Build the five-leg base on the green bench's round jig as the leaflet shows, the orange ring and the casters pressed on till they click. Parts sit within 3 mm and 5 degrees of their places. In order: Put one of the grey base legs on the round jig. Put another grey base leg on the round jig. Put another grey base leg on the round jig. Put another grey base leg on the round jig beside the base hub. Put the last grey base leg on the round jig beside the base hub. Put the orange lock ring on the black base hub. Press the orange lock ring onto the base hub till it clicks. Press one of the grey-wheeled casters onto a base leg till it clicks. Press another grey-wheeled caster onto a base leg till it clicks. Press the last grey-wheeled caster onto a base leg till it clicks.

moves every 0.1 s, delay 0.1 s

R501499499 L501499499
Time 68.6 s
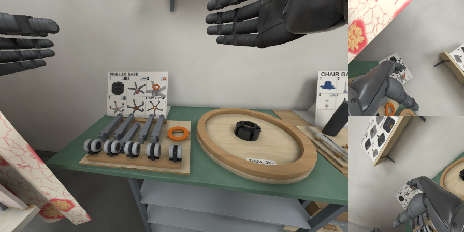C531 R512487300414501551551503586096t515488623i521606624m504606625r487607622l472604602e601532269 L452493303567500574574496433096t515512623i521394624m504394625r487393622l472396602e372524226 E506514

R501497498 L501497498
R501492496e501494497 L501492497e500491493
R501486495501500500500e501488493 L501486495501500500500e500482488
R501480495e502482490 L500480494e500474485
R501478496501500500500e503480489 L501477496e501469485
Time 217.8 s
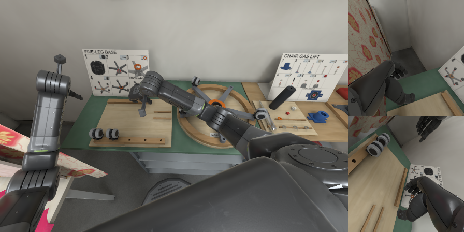C555 R458615350510591540402502521061t515509624i521584625m504584625r488585621l473587609e546600314 L383602346498589545600500503060t515491624i521415626m504416625r488415622l472413609e404599257 E480554

R456503462501493501500
R457506462500493501500
R457510462500493501500
R458516463500493501500e469501487
R461519465500493501500e474494494
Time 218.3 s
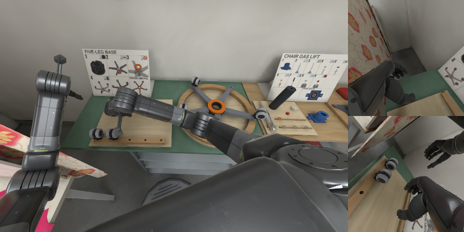C555 R435619331504591541400501509061t515509624i521584625m504584625r488585621l473587609e529601308 L383602346499589545600500503060t515491624i521415626m504416625r488415622l472413609e404599257 E480554

R468519472500494501500e481487502
R476516479500496501500e486485506
R488510489e492490505
hold
hold
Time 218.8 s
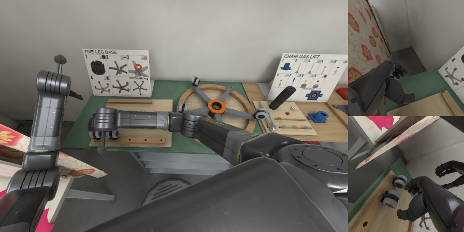C555 R422628320501591542400500502061t515509624i521584625m504584625r488585621l473587609e522596309 L383602346499589545600500503060t515491624i521415626m504416625r488415622l472413609e404599257 E480554

hold
hold
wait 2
R503499500
hold
hold
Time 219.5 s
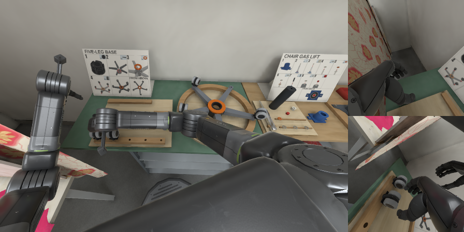C555 R422627320501591542400500502061t515509624i521584625m504584625r488585621l473587609e523596309 L383602346499589545600500503060t515491624i521415626m504416625r488415622l472413609e404599257 E480554

hold
R501514499e502497503
R501530499501499500500e503495506
R501535500e503495506
R501529500e501496504
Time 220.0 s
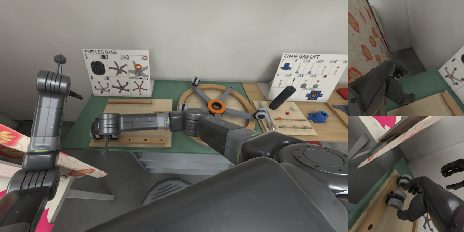C555 R422637320501591543400500501061t515509624i521584625m504584625r488585621l473587609e524595311 L383602346499589545600500503060t515491624i521415626m504416625r488415622l472413609e404599257 E480554

R501517499e500498502
hold
hold
Rt500503500i500497500m500497500r500497500l500497500
Rt500506500i500495500m500495500r500495500l500495500
Ri500495500l500495500
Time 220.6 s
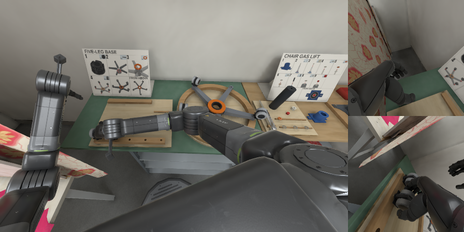C555 R422641320500591542400500501056t515512624i521582625m504582625r488582621l473584609e524594311 L383602346499589545600500503060t515491624i521415626m504416625r488415622l472413609e404599257 E480554

Rt500505500i500495500m500495500r500495500l500495500
Rt500504500i500495500m500495500r500495500l500495500
Rt500504500i500495500m500495500r500495500l500495500
Rt500504500i500495500m500495500r500495500l500495500
Rt500499500i500499500m501500500r500495500l500495500
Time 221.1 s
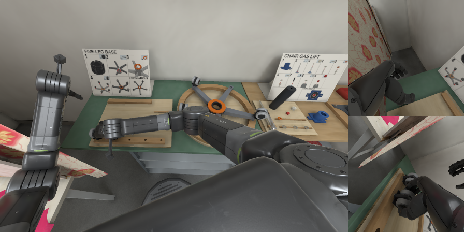C555 R422641320500591542400500501044t515517624i521576625m504576625r488576621l473577609e524594311 L383602346499589545600500503060t515491624i521415626m504416625r488415622l472413609e404599257 E480554

Rt501516497i500492498m500497499
Rt503534491i499484496m500493498
Rt504546483i499477494m500488497r500495499
Ri499477494r500494499
Rt504544482i500474493m501486496l500497500
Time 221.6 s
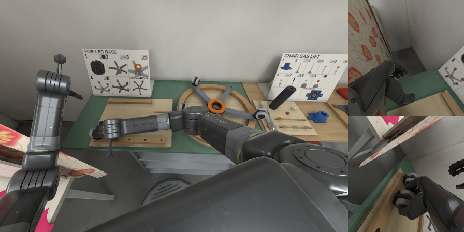C555 R422642320501591542400500501040t516520624i521575625m504575625r488574622l473573609e524594311 L383602346499589545600500503060t515491624i521415626m504416625r488415622l472413609e404599257 E480554

Rr500493498
hold
hold
R501481499e498484510
R501462499e497473517
